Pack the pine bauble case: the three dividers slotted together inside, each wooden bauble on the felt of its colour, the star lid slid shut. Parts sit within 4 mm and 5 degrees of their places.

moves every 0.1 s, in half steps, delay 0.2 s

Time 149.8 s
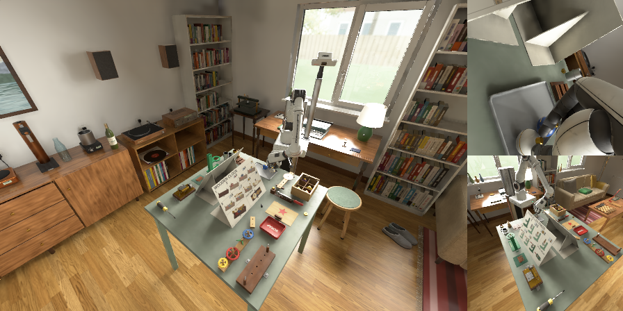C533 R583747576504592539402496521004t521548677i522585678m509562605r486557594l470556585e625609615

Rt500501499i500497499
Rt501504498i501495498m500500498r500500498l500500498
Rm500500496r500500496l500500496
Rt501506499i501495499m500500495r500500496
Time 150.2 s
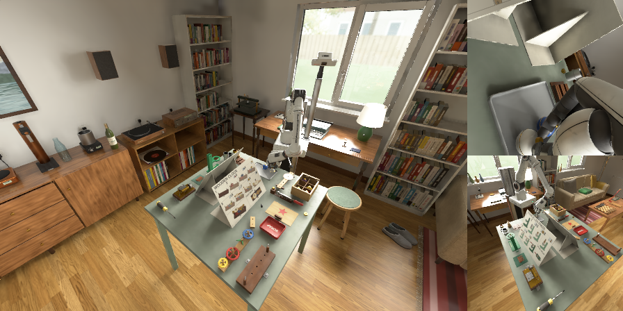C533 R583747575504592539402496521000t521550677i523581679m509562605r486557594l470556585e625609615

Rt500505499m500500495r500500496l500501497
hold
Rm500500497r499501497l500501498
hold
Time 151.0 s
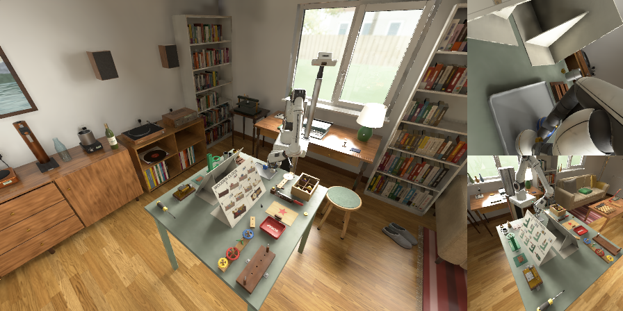C533 R583746576504592539402496521000t521551677i523580679m509562597r486557587l469557579e625608616

R506466494
R514466484
R521470474500498500500
R533470462500496500500
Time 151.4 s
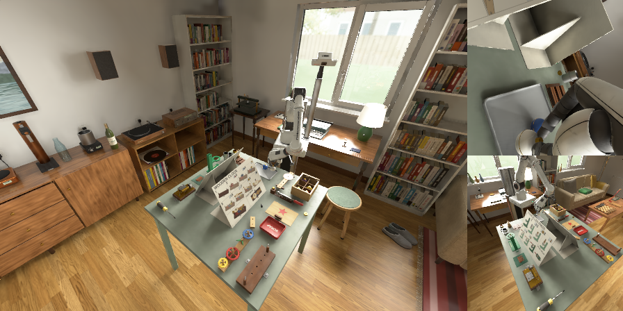C533 R585739574504592538402496521000t521551677i523580679m509562597r486557587l469557579e626607619

R540470455499494498500
R546470446499492498500
R552470440502492499500
R560470435502490499500
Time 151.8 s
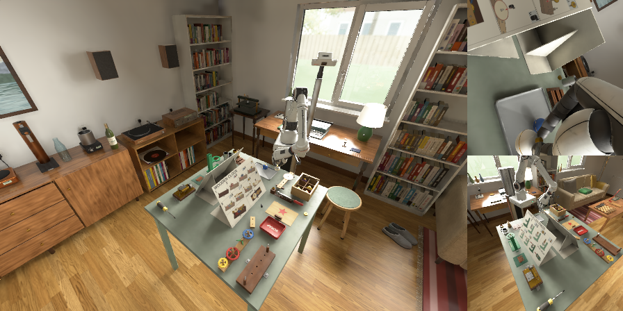C533 R594732562502592538401496516000t521551677i523580679m509562597r486557587l469557579e629607618

R565472432499488498500
R566474433499488498500
R565478434499488498500
R565482434498490497500
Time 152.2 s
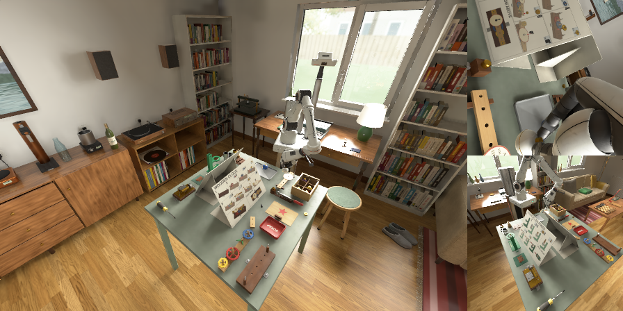C533 R607726549499592539400496508000t521551677i523580679m509562597r486557587l469557579e635610612

R566486436498490497500
R560490442499492498500
R555494448497494499500
R545500459497496499500
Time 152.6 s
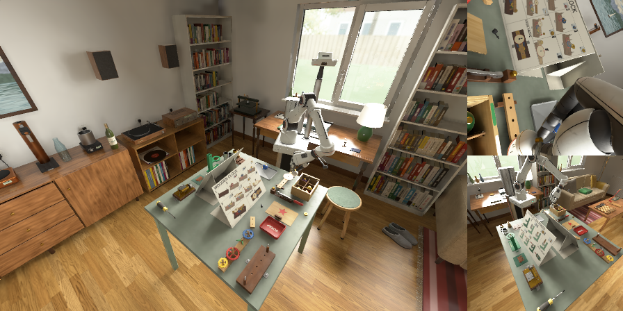C533 R623723533496592539400496500000t521551677i523580679m509562597r486557587l469557579e641616605

R536504467499496498500
R524508478
R514512489
R507508496
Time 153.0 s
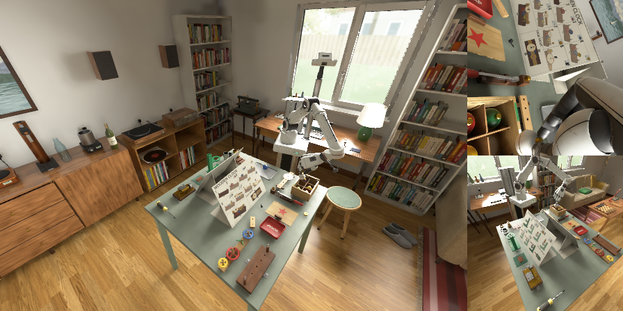C533 R630724526495592539400496498000t521551677i523580679m509562597r486557587l469557579e645621599

hold
hold
hold
Rt501505499r500501499l501500499
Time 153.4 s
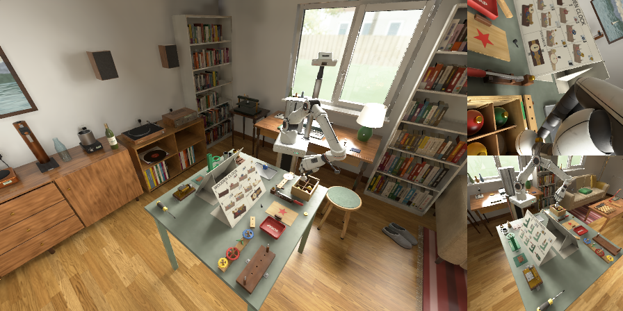C533 R631725526496592538400496498000t521551677i523580679m509562597r486557587l469557579e646622598

hold
R498498504
hold
R497496502
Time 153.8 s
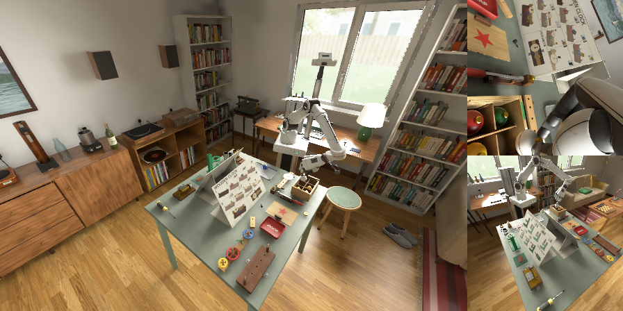C533 R631726526496592538400497498000t522551677i523580679m509562597r486558586l470557578e646622598

hold
hold
hold
R499514503501498502500
R499528503502498503500
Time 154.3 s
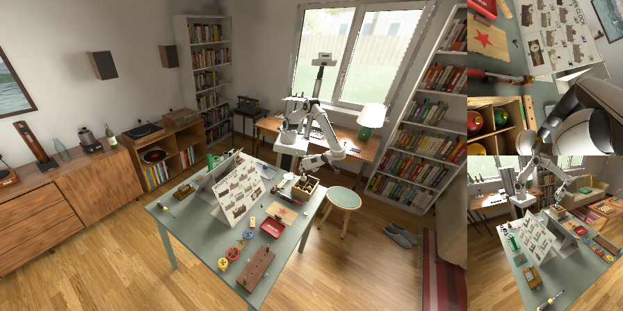C533 R631725525496592538400497498000t522551677i523580679m509562597r486558586l470557578e645622599

R499540503
R499542503499500503500
R499544503
R500542504
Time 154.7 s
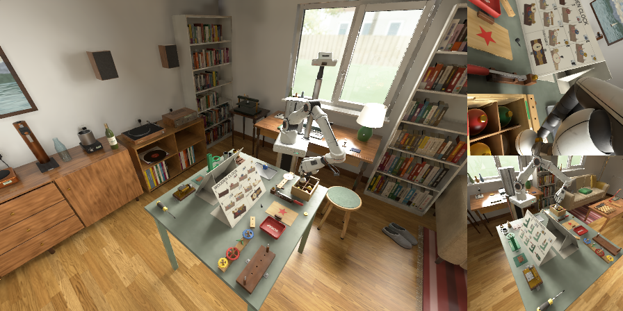C533 R630733525494592539400494497000t522551677i523580679m509562597r486558586l470557578e647626595

R499538503
R499532503
R499524503
R499518503
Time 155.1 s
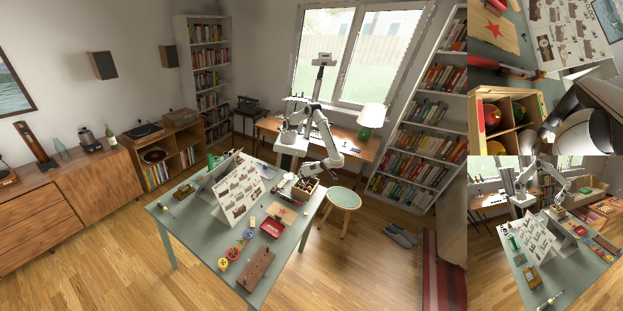C533 R631742525493592539400494497000t522551677i523580679m509562597r486558586l470557578e648629592

R499512503
R498510501
hold
R499500503
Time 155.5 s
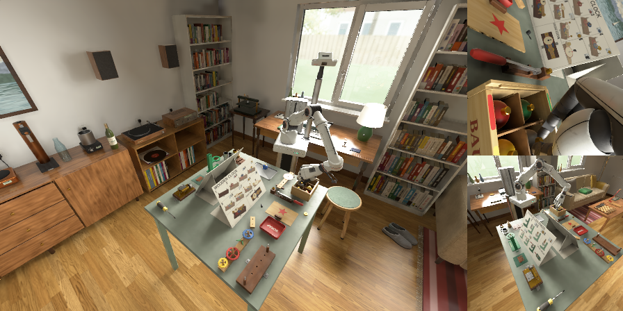C533 R631746525493592539400494497000t522551677i523580679m509562597r486558586l470557578e648631591

hold
hold
Rt501503499i500496499
Rt500501500i500499500
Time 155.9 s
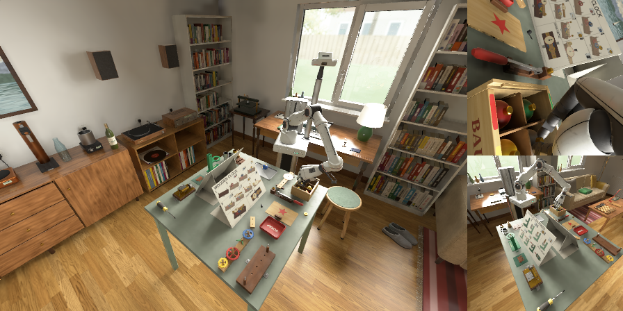C533 R631746525493592539400494497000t521551677i523580679m509562597r486558586l470557578e648631591

Rt500499500i500501500
Rt500499500i500501500
Rt500498500i500502500
Rt500498500i500503500
Rt501497500i500503500
Rt500499500i499503500m500500503r500500503l500499502
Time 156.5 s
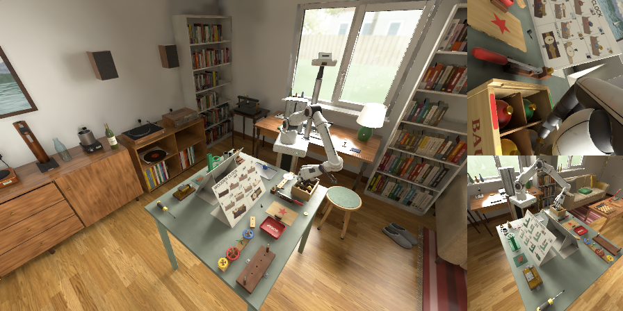C533 R631746525493592539400494497003t521549677i523583679m509562597r486558586l470557578e648631591

hold
Rm500500503r500500503l500500502
R499496503m500500502l501500502
R500488500
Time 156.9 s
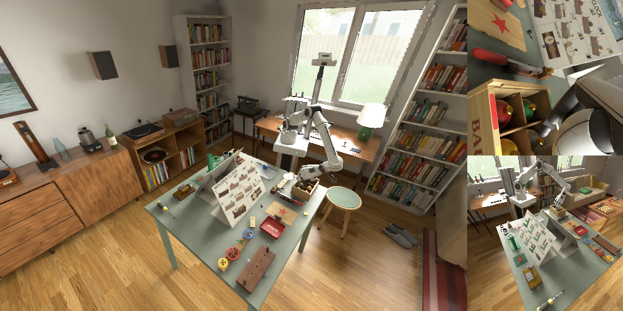C533 R631746525493592539400494497005t521548677i522586679m509562600r486558589l469556580e648631591

R502478496t500501500m500500502r500499502
R504466495i500499499m500500503r500499502l500500502
R503458501r500500503
R497458521494502499500m499500502l500500502
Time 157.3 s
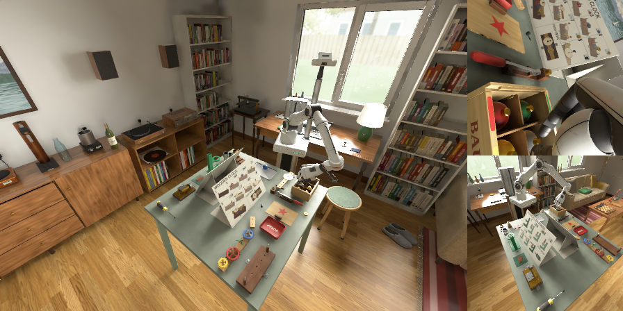C533 R631742525493592539400494497004t521548677i522585679m509562603r486557591l470556582e648630592

R492462543487504499500m499500502r500500502l501499502
R486468556480506499500
R485474562476508499500
R481480562473508498500
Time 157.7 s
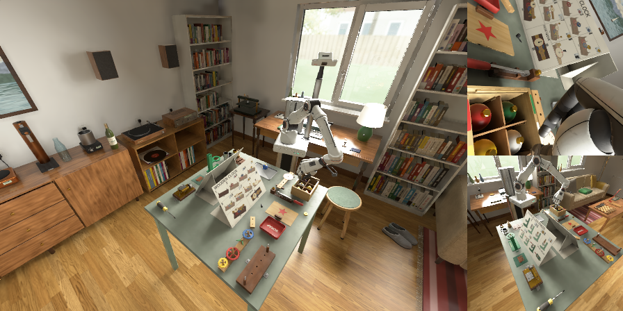C533 R630734533496596528400495501004t521548677i522585678m509562605r486557594l470555585e646619602

R481482562468508499500
R477486565468510499500
R474486567468512499500
R467486574469516501500
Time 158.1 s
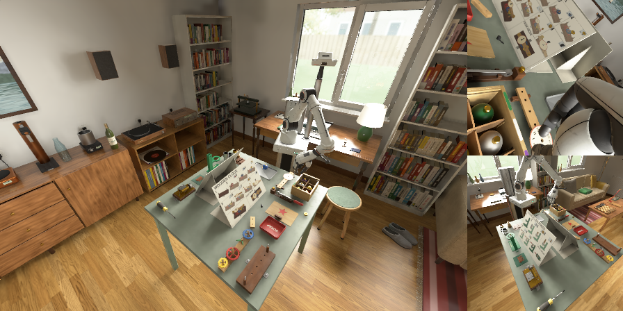C533 R626731543498600507400497507004t521548677i522585678m509562606r486557594l470555585e641606621

R461488580472518501500
R452490584484520501500
R441490586496522500500
R433494581503524501500
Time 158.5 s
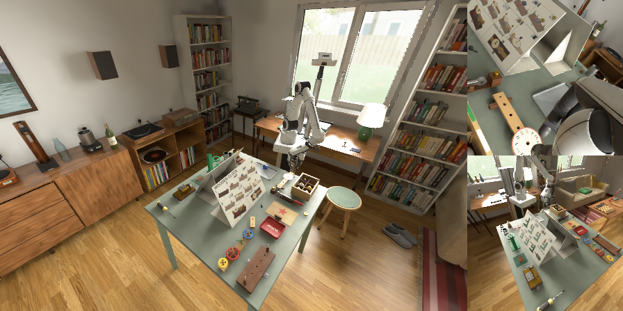C533 R616729561498599487403501522004t521548677i522585678m509562606r486557594l470555585e636599642

R427496575507524500500
R426498562518524498500
R429500548528520496500
R436502534533516493500
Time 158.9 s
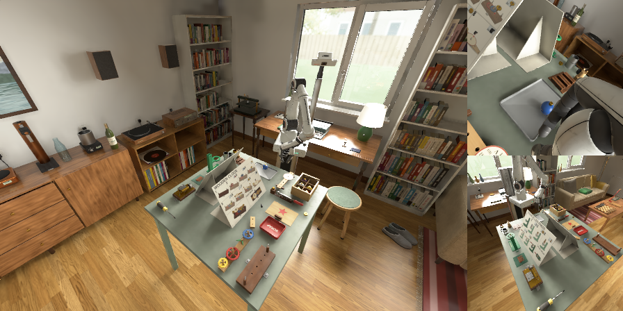C533 R603728576498600492407501537004t521548677i522585678m509562606r486557594l470555585e632597651

R439506527534514490500
R444506520531512489500
R446506516530510490500
R447508513527508490500
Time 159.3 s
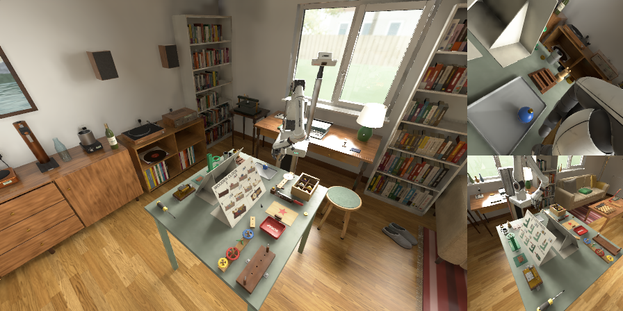C533 R590729583506599514411499546004t521548677i522585678m509562606r486557594l470555585e629599641

R447510510522508490500
R446512509519506493500
R449514506516504495500
R460516504509504496500
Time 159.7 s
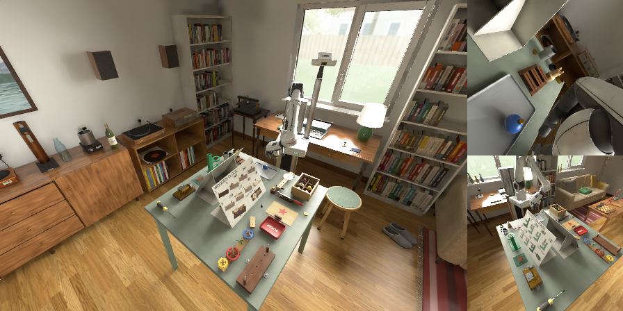C533 R577731587516593532414497551004t521548677i522585678m509562606r486557594l470555585e623603629

R473514503
R488508503501500502500
hold
hold
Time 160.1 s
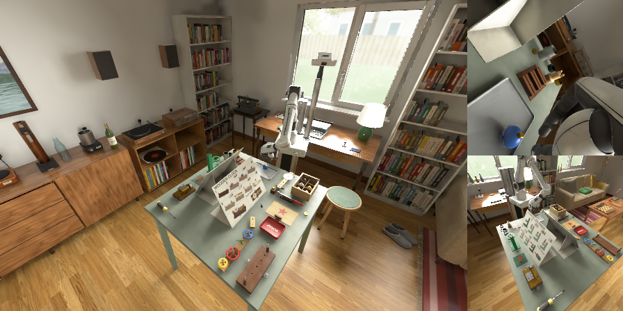C533 R572734587518592535415497553004t521548677i522585678m509562606r486557594l470555585e619605624

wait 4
R501500502
hold
hold
hold
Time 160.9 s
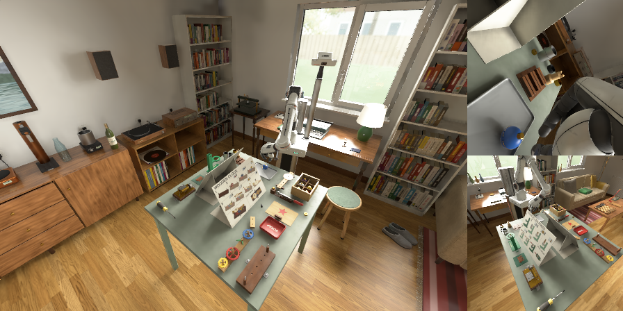C533 R573734587517592535415496552004t521548677i522585678m509562606r486557594l470555585e619605624

R491514504
R483530506500502500500
R484538505
R491534504
R495530503
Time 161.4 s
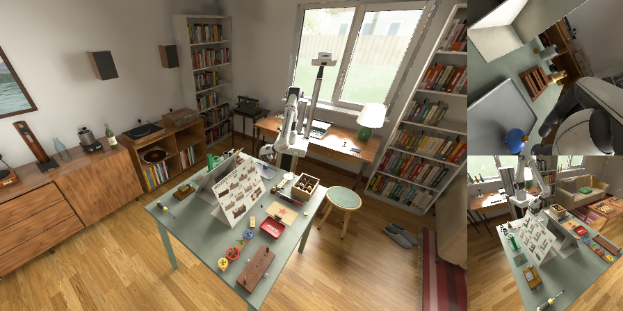C533 R570740588518592535415496553004t521548677i522585678m509562606r486557594l470555585e616607620

R498524501
R500518500
R501514502
R499508503
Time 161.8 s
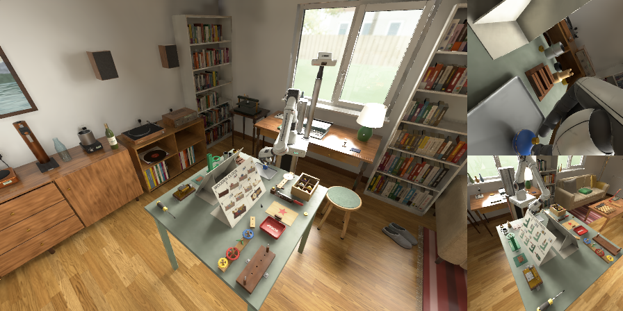C533 R569746588518592535415496553004t521548677i522585678m509562606r486557594l470555585e615610616

hold
hold
Rt500504499i500498500
Rt500506499i500496500
Rt500506500i500495500
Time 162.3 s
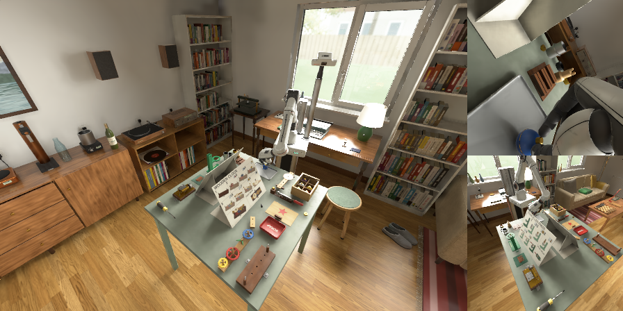C533 R569747588518592535415496553004t521548677i522585678m509562606r486557594l470555585e614610616

Rt500499500i500499500
Rt501502499i501496499m500500498r500500498l500500499
Rm500500496r500500496l500501497
Rt501506499i501496499m500500495r500500496l501500496
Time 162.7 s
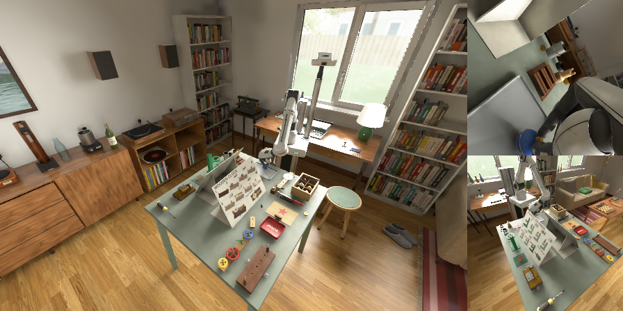C533 R569747588518592535415496553000t521551677i523582678m508562605r486557593l470555584e614610616

Rt500505499m500500495r500500496l501501496
Rm500500496r500501497
Ri500496499m500500497r500501497l500501498
hold
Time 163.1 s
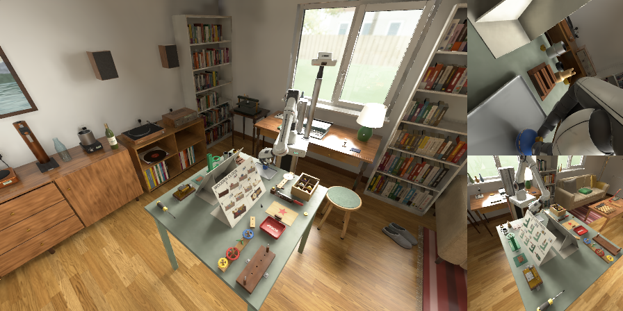C533 R569747588518592535415496553000t521552677i523582678m509562599r486557588l470556579e614610616

R501498502
R501488502
R501476502
R503466498499502498500
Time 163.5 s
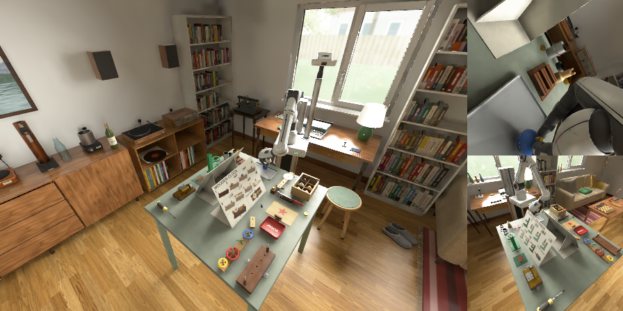C533 R569746588518592535415496553000t521552677i523581679m509562598r486558587l470557578e615610616

R508462495
R522458483500506500500
R541460471500510500500
R555462460500514500500
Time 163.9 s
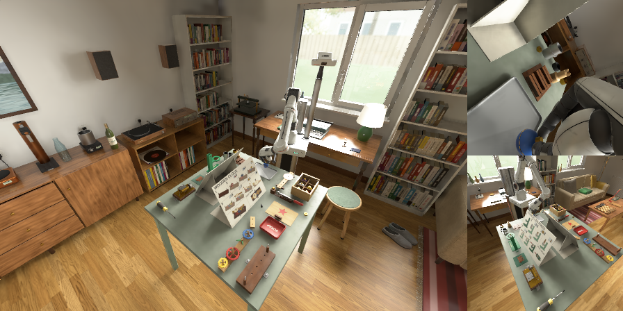C533 R572738586519592534417497555000t521552677i523581679m509562598r486558587l470557578e617607620

R563466454502518499500
R572468446502524499500
R577470443501528497500
R581472441501532497500
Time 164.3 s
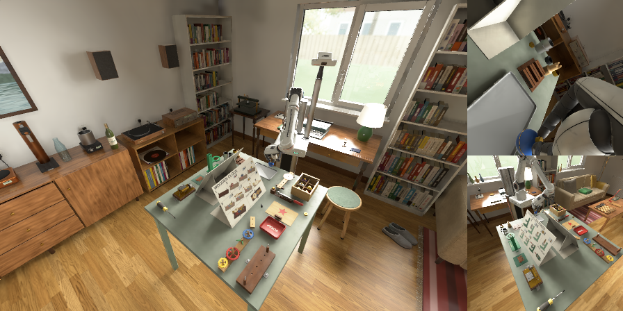C533 R586730575522592531425496566000t521552677i523581679m509562598r486558587l470557578e621608617

R584474441501534497500
R582478442499536498500
R584480441498538497500
R584482441498538497500
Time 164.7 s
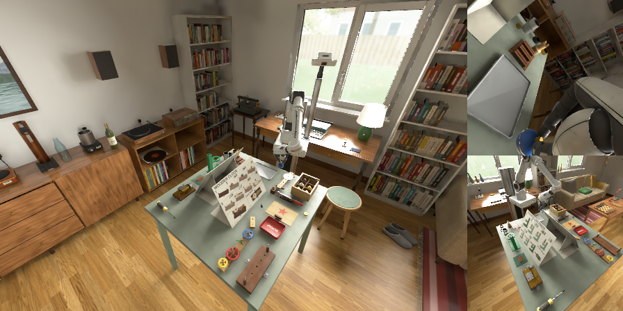C533 R602725564528592526440496580000t521552677i523581679m509562598r486558587l470557578e623612610

R584484441498536497500
R585488443500536496500
R583490444500534496500
R586492442498532497500
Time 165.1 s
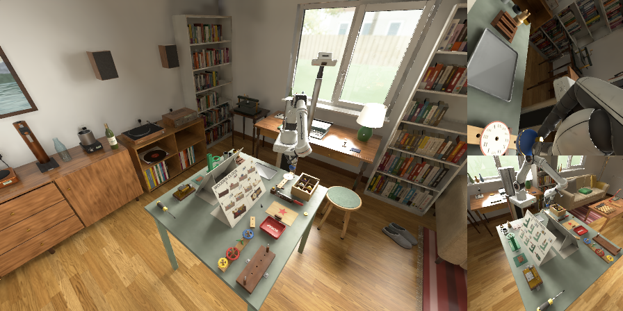C533 R620721550534592517464496593000t521552677i523581679m509562598r486558587l470557578e626618602

R584496446497530499500
R577500450499526498500
R566504455498520497500
R554512463496514498500
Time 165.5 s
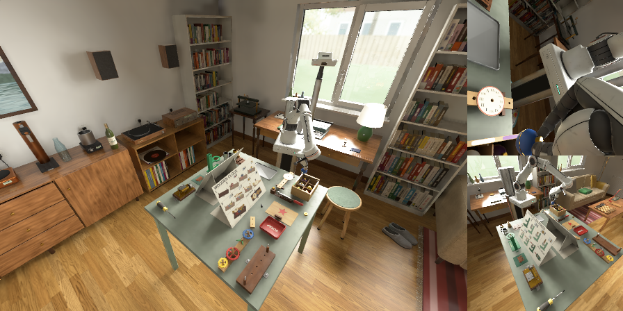C533 R641720536537592508488496599000t521552677i523581679m509562598r486558587l470557578e629624595

R542516473496510498500
R528520484498508497500
R513522491
R503514498
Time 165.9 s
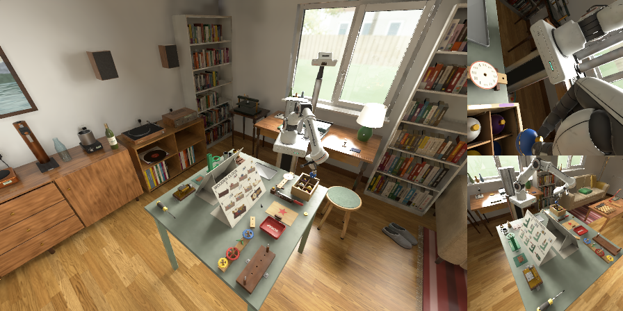C533 R651723529539592505496496600000t521552677i523581679m509562598r486558587l470557578e632629590

hold
hold
hold
hold
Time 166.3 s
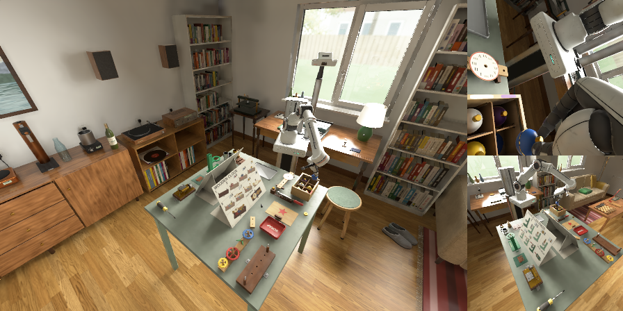C533 R652725528539592504497497600000t521552677i523581679m509562598r486558587l470557578e632630590

hold
R497498502
hold
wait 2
R498512504
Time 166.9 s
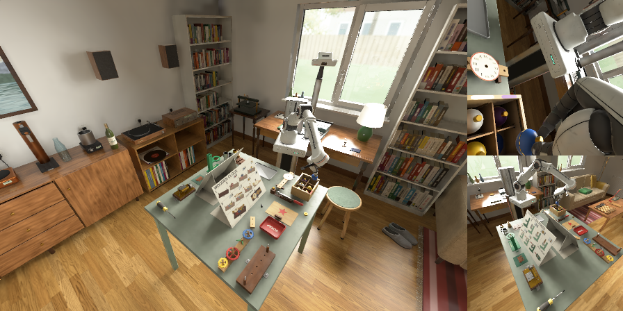C533 R651725528539592504497497600000t521552677i523581679m509562598r486558587l470557578e632630590

R498528504502502499500
R498538504503502498500
R498542501
R499544503
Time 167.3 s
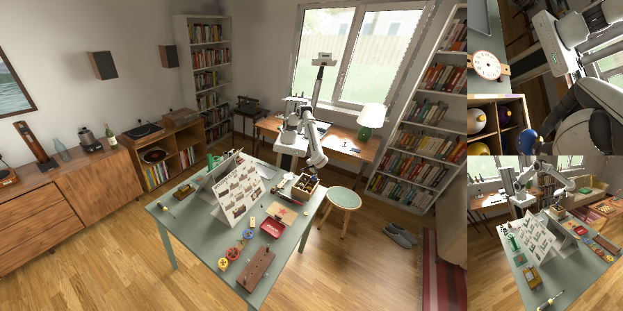C533 R651731528540592505498496600000t521552677i523581679m509562598r486558587l470557578e631632588

R499542503500500500500
R498538504
R499530503
R499524503
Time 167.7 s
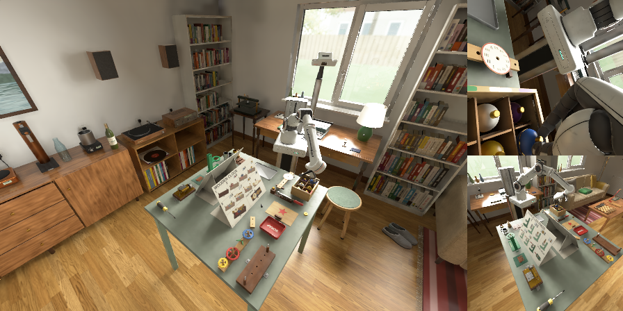C533 R651741528540591506498495600000t521552677i523581679m509562598r486558587l470557578e631637585

R499516503
R498512504
R498510504
hold
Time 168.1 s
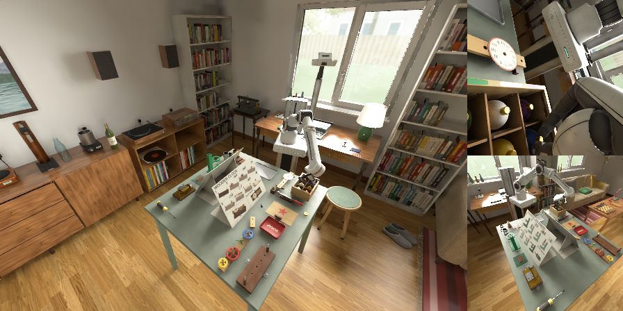C533 R651746529540591506498495600000t521552677i523581679m509562598r486558587l470557578e631639584

R498500501
hold
hold
Rt501503499i500497499
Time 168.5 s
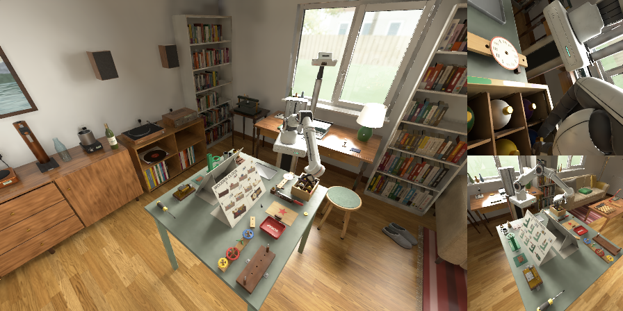C533 R651746528540591505498495600000t521552677i523582679m509562598r486558587l470557578e631639583

Rt500501500i500499500
Rt500499500i500501500
Rt500499500i500501500
Rt500498500i500502500
Rt500498500i499503500
Rt500498500
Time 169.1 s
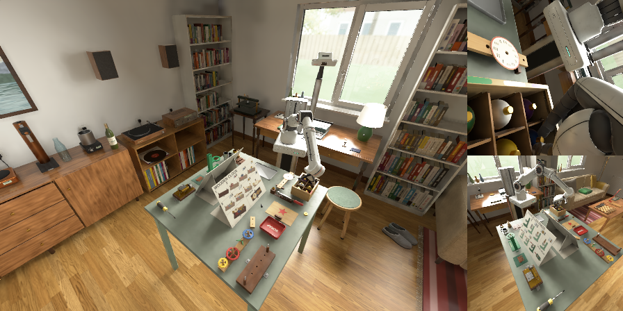C533 R651746528540592505498495600001t521550677i523583679m509562598r486558587l470557578e631639583

Ri500502500m500500502r500500502l500500502
R499496503i500501500m500500503r500500503
R497484502t501500500m500499505l500500502
R496470500m500499505r500500503l500500502
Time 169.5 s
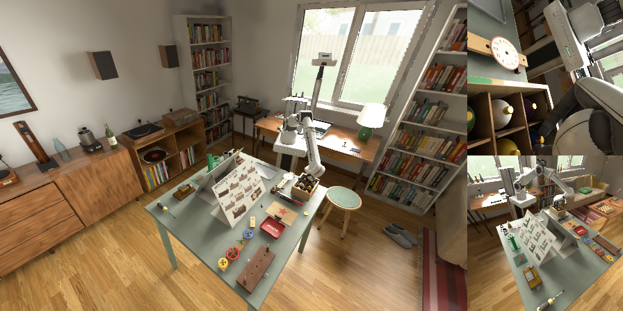C533 R651746528540591505498495600004t521548677i522585679m509562600r486558589l469557580e631639583

R493456500m500500503r500500503l500500502
R493444500m500500502r499500503l500500502
R496442500r500500503
R499452503m500500501l501499501
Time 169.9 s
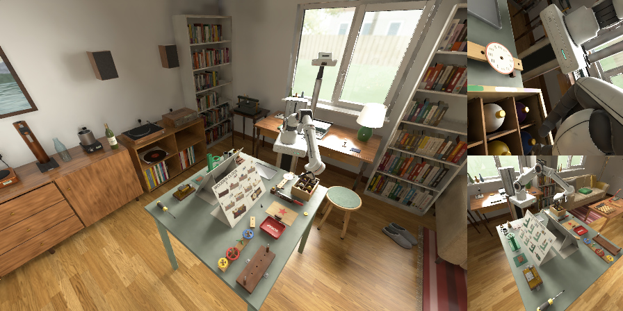C533 R650736528540591505498496600004t521548677i522585679m509561605r486558592l469557583e631635586

R501470502l501499501
Rl501499501
hold
hold
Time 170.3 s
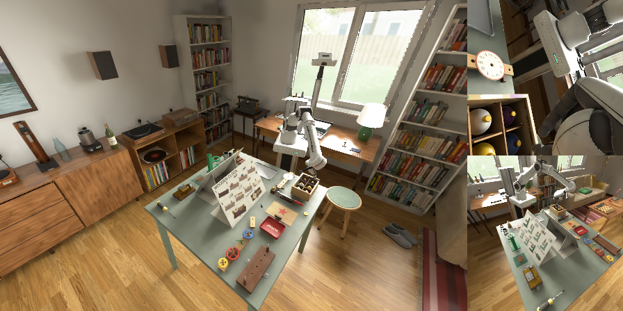C533 R650731528540592505498495600004t521548677i522585679m509562605r486558594l470556584e631633587

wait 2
Rt500498500i500503500m500500501
Rt499485503i499518503m499501516
Rt499463503i504540503m498513544
Rt501452500i507548500m497553564
Rt501455496i510541496m500582551
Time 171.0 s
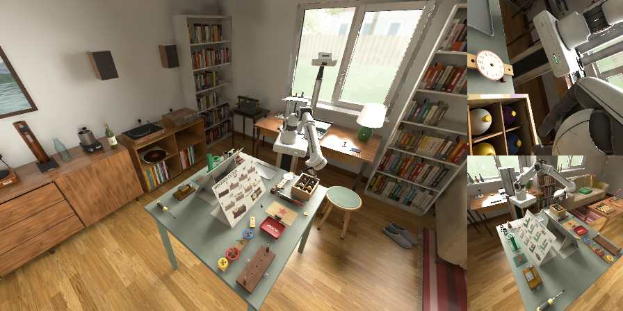C533 R650731528540591505498495600032t520531680i522606682m508563627r486558594l470556584e631633587

Rt501471495i508524495m502569523
Rm503531502
Rm502511499
hold
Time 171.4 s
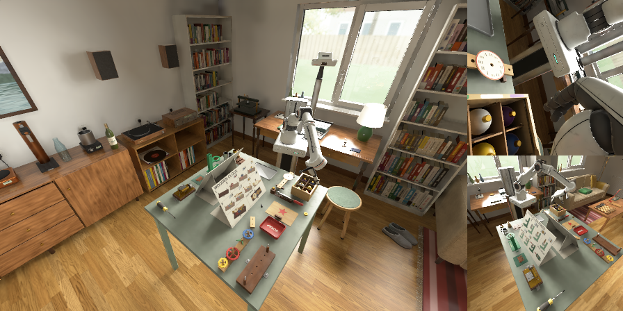C533 R650731528540591505498495600136t521487676i533645678m508643678r486558594l470556584e631633587

hold
hold
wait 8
R496480500497494502500t500508501i500502499m500496500
R492462495492490503500t500514501i500496499m500491500
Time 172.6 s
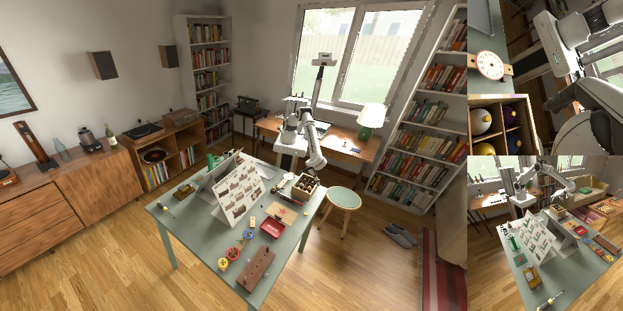C533 R650731528540591505498495600137t522484675i533643679m509649678r486558594l470556584e631633587

R485454484487486506500t500516501i501494499m500487500
R475460476483482511500t499514500i501494498m500487500
R468468468478478514500t499514500i500492499m500487500
R466476465474474519500t500514500i500489500m500487500
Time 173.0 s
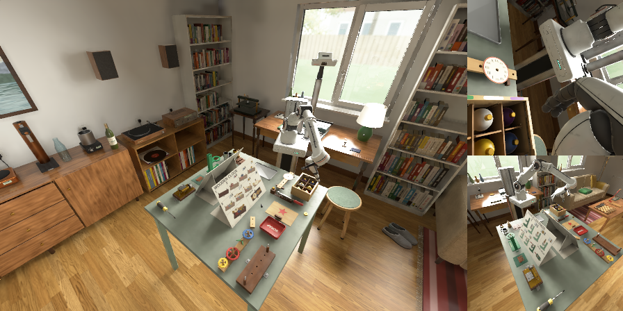C533 R646723524535594501487504599112t522502676i534635678m509636678r486558594l470556584e632630590

R463484464471472521500t500514500i500487500m500488500
R463490464470470524500t500512500i500488500m500488500
R458494465471468526500t500510500i500488500m500488500
R460496464471466526500t500508500i500488500m500488500
